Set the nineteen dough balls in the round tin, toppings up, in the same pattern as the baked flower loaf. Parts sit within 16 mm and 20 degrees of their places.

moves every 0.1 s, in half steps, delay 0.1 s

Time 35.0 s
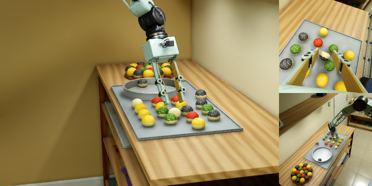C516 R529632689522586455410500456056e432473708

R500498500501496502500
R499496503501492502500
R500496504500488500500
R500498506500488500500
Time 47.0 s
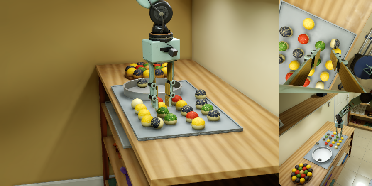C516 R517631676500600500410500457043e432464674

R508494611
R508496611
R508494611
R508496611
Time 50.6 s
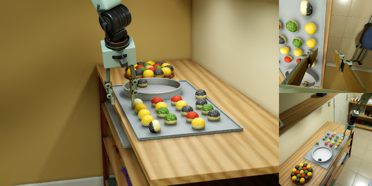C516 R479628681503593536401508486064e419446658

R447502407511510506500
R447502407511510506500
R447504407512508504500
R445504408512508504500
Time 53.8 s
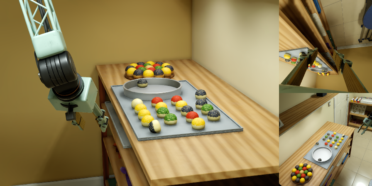C516 R458630612517571568403499526064e400464585

R586500564501506497500
R586500564501506497500
R588502564501506497500
R589504565500506496500
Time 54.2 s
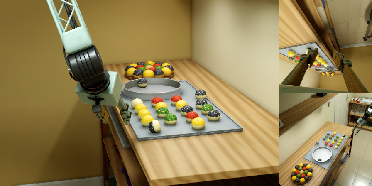C516 R477629626519571568404499528064e411466597

R586506564500506496500
R586508564500506496500
R585512561501508497500
R578514555
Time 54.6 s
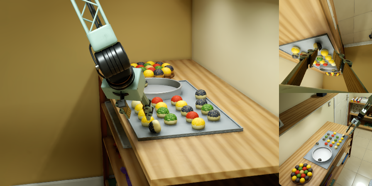C516 R494630638520571567404499530064e420470610

R561514544500506496500
R542512530
R521508515
hold
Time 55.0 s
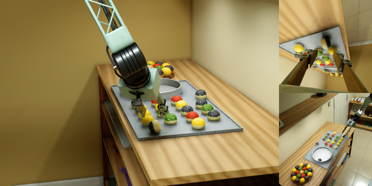C516 R508633649522571567405499532064e427476618

hold
hold
R502502499497496497500
R502500499496488495500
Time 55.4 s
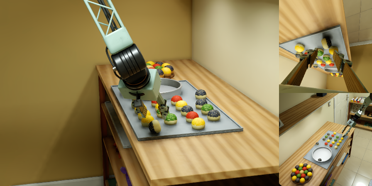C516 R508634649523571567406500533064e427476618

R500498500493482492500
R498500501490476491500
R498498501487472490500
R500500500485470489500
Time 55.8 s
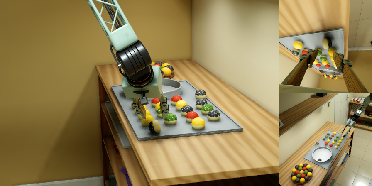C516 R508634649518574565402508517064e428476619

R500498500484468487500
R500496500484468487500
R500498500485468489500
R499498503485468489500
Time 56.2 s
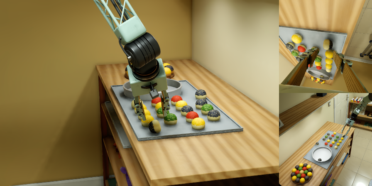C516 R508633649511579561402518495064e429475623

R501498502485470489500
R500498500485470489500
R500498500484468487500
R499498503484468487500
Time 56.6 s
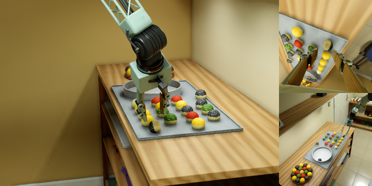C516 R508633649504585553409525466064e429473628

R499498503485470489500
R500500500485468489500
R500500500484468487500
R499498503484468487500
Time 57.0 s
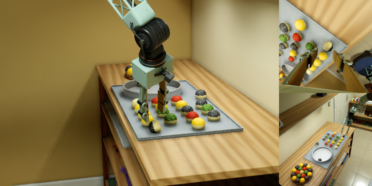C516 R508633649501590544423529442064e430470634

R498496501482470488500
R500498500483470490500
R501498502485468489500
R501500502484468487500
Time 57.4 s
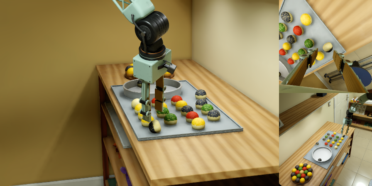C516 R508632650501594533442527423064e429466640

R499500503484468487500
R499498503484470487500
R500498500483470490500
R498498501483468490500
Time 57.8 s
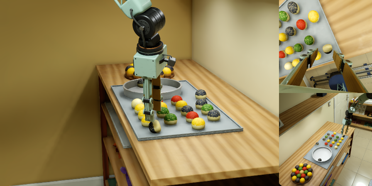C516 R508632650503597524463524410064e428462645

R501498502484468487500
R501498502484468487500
R500498500484470487500
R501502502485470489500
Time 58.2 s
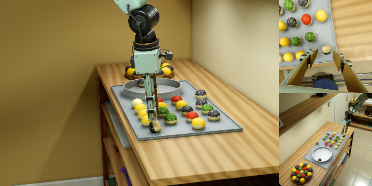C516 R508632650508599514488515402064e426458651

R501500502485470489500
R499500503485472489500
R498500501490478491500
R500500500493484494500
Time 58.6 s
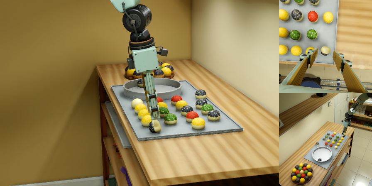C516 R507632651515599505514503401064e424454655

R502502499495492498500
R499500503
hold
hold
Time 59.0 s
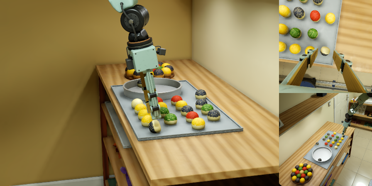C516 R508632651517599503519500402064e424453657

R498524501
R498548501
R498556501
R500542500
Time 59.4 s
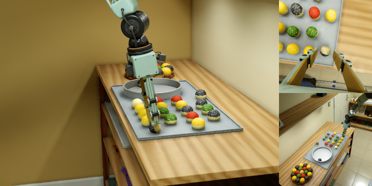C516 R507639651516599503519500402064e426457656

R500526500
R500516500499500498477
R497508499
hold
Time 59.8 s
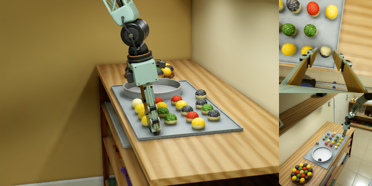C516 R507644651517598503519500402063e429462656

R500502500
hold
hold
hold
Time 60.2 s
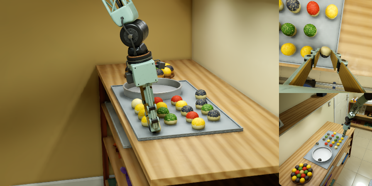C516 R507644651517598503519500402043e429462656

hold
R500482500
R500462500
R500438500
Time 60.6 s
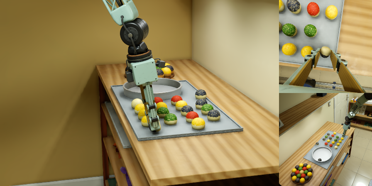C516 R507642651517598503519500402042e429461656

R502430499503504503500
R503450501507512512500
R507478501510522520500
R508498503512528523500
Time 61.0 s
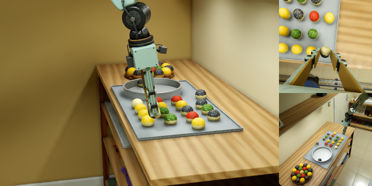C516 R507630651513599505513504401042e424453656

R508500503512528523500
R510498503511526522500
R512504504511526522500
R510504503513528521500
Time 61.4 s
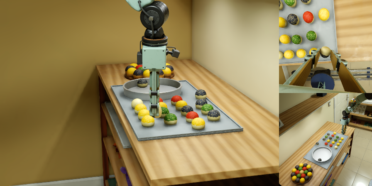C516 R509629652497599512490512401042e428461654

R510504503513528521500
R510504503513528521500
R510504504513526521500
R510506503513526521500
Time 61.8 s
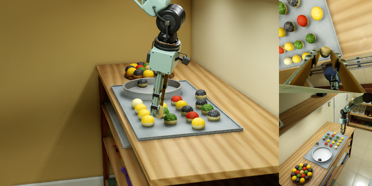C516 R511630652486597521470516406042e434472649

R510506503513528521500
R508506503513528521500
R508506503513528521500
R510506504513528521500
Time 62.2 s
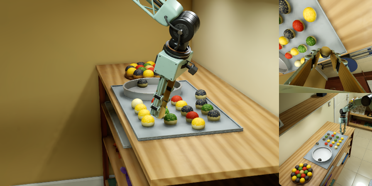C516 R513631653475591534446516417042e439485644

R510506503513528521500
R507508501513528521500
R508508503515528520500
R509508505515528520500
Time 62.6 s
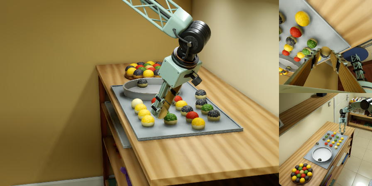C516 R515632654469583547428511432042e443499638

R510508503513528521500
R507508501513526521500
R505508502514524518500
R505508502512520514500
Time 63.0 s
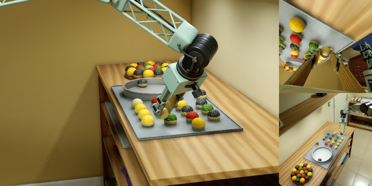C516 R517633654467573559415504448042e445513632

R504508500508516510500
R503522501504510505500
R498538501
R501544502
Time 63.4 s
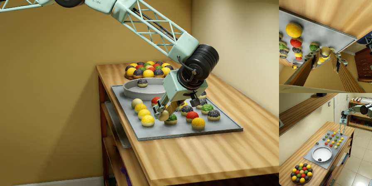C516 R518637654469569566410500457042e445520628

R500536500
R500524500500500500500
R500514500
R500504500
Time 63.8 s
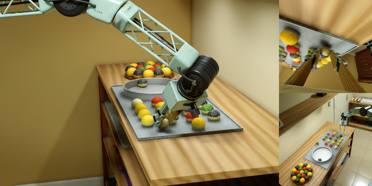C516 R518644655468568566410500457042e446527628

hold
hold
hold
R500500500500500500521
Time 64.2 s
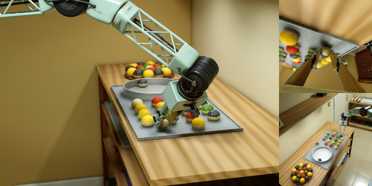C516 R518644655468568566410500457042e446527628

hold
hold
hold
hold
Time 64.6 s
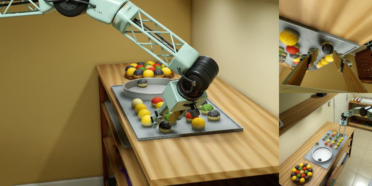C516 R518644655468568566410500457063e446527628

hold
R500480500500500500508
R500460500
R500446500
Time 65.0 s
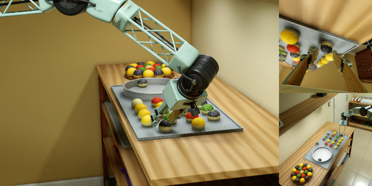C516 R518641655468568566410500457063e446526628

R500452500
R500470500
R500488500
hold
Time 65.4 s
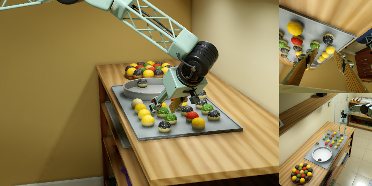C516 R518633654469569566410500457071e445518628

hold
R500500500495500498492
R499502498487500494500
R499498498478500489500
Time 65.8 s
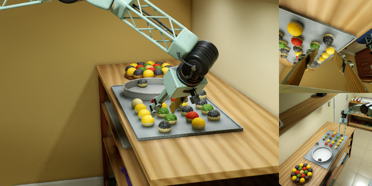C516 R518633654469570564410500457070e445517629

R500498496473500487500
R500496494468498485500
R501498493463498483500
R500498496460500482500
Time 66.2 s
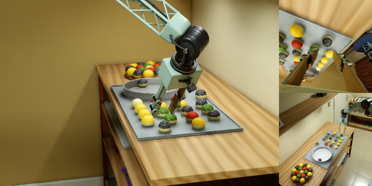C516 R518633653477584550410501457063e442500634

R500498494460500482500
R501500493459498484500
R501502493459498484500
R501502497461500483500
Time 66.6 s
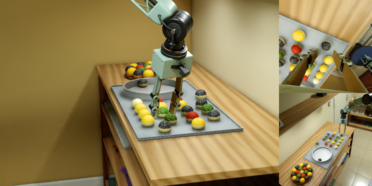C516 R518633652488596525410501457063e437480645

R500500496464500485500
R501500497471500488500
R502500499479500491500
R500500500487500494500
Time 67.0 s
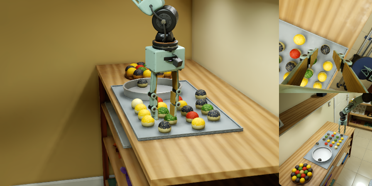C516 R518634651499600504410501457063e433469656

hold
hold
R500500500
R500504500
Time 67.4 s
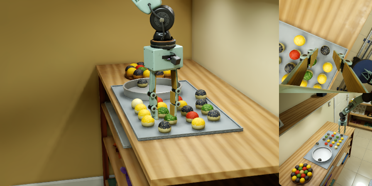C516 R518634651501600500410501457063e433467659

R500526500
R500548500
R500554500
R500544500500498500500
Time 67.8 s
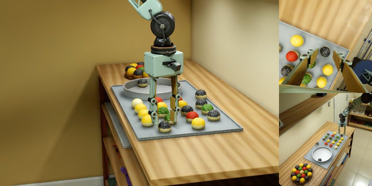C516 R518641651500600500410500457063e435471659

R500530500
R500518500500500500478
R497508499
R500504500
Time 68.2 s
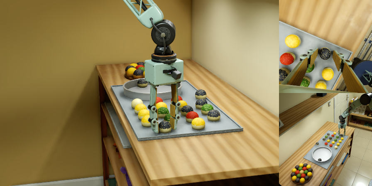C516 R518646651500600500410500456059e437476659

R500502500
hold
hold
hold
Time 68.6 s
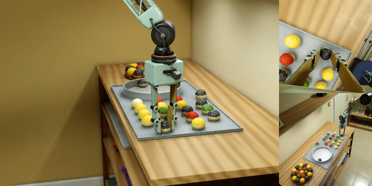C516 R518647651500600500410500456042e437476659

R500484500
R501464502
R500440506
R500432517
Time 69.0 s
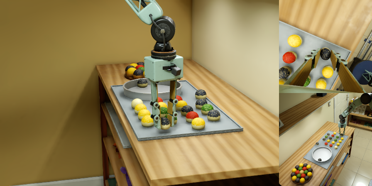C516 R518642652500600500410500456041e436474659

R503446550
R504470585
R505486604
R505488604
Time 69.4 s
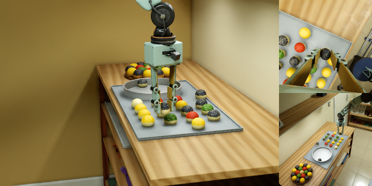C516 R518632665500600500410500456041e433466666

R505490604
R505494604
R505494604
R504494602
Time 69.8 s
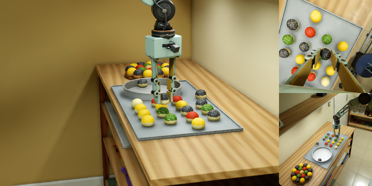C516 R519630688500600499410500456041e432466681

R505496604
R505496604
R505496604
R504498602
